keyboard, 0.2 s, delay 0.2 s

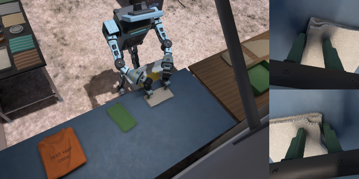R 214 1503 933, 7 99 -10, -53 12 84, 34. L 392 1503 1046, 7 99 -11, 52 -13 -84, 34. Base. Camera 2323, 5 83 56, 100 -6 0

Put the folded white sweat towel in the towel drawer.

R> d1 s1 k1 x6 L> d1 s2 x6
